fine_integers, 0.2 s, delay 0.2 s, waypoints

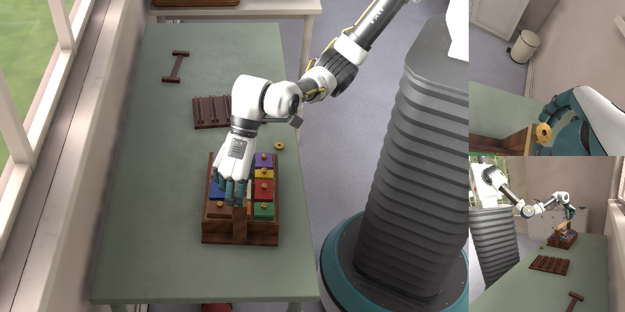R 570 -356 180, 0 -1 -100, 99 17 0, 30, tips 15 24 124, 24 70 126, 6 69 125, -10 40 66, -22 39 59. Base. Camera 1230 3 1030, -62 -35 -70, -49 87 0
56987,-35646,17956,20180,23980,-199,3008,1503,2426,12444,2414,6964,12591,641,6904,12538,-990,4020,6597,-2173,3939,5878,0,0,0

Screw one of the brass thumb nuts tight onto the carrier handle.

57011,-35647,17969,9760,29883,46,2266,1512,2994,12443,2413,6264,12591,641,6404,12538,-998,3995,6565,-2154,3938,5889,-1,1,-2
